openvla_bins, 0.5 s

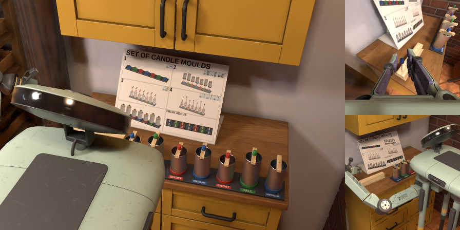R -404 -58 1480, 83 25 50, 30 55 -78, 22. Camera 1017, 3 -80 -60

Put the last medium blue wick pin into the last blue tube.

138 140 141 128 128 128 46
